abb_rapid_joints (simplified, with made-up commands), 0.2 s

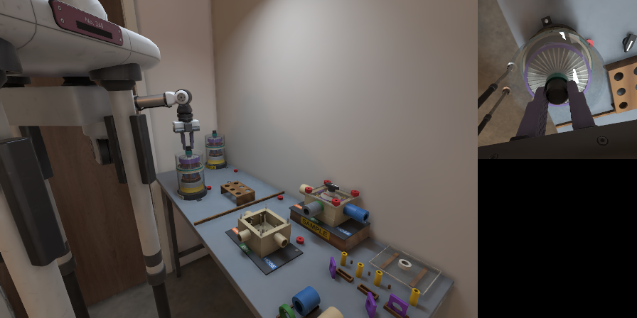R joints -48 103 73 128 69 95 62, 577 -115 243, 0 0 -100, 57 -82 0, 24. Torso joints 671. Base. Camera -359 -486 491, 94 13 -31, 13 -99 -2
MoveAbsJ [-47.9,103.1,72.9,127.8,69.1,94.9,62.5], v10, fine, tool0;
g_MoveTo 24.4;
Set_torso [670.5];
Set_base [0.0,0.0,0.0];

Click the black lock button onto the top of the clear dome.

MoveAbsJ [-47.8,103.4,72.2,127.3,68.3,95.5,62.6], v30, fine, tool0;
g_MoveTo 0.2;
